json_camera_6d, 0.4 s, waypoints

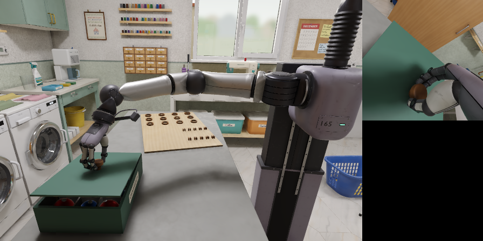R -241 122 579, -3 94 34, -37 31 -88, 27, tips 13 21 105, 20 60 105, 5 61 106, -8 35 50. Base. Camera 1315, 2 -94 -34
{"arm": {"position": [-0.241, 0.122, 0.579], "rotation": [0.928, 0.151, -0.341, -0.372, 0.309, -0.875], "gripper": 0.027, "thumb": [0.013, 0.021, 0.105], "index": [0.020, 0.060, 0.105], "middle": [0.005, 0.061, 0.106], "ring": [-0.008, 0.035, 0.050]}, "base": [0.000, 0.000, 0.000]}

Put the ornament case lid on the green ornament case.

{"arm": {"position": [-0.184, 0.060, 0.562], "rotation": [0.928, 0.151, -0.341, -0.372, 0.308, -0.876], "gripper": 0.035, "thumb": [0.012, 0.015, 0.104], "index": [0.020, 0.064, 0.105], "middle": [0.005, 0.063, 0.105], "ring": [-0.008, 0.034, 0.055]}, "base": [0.000, 0.000, 0.000]}
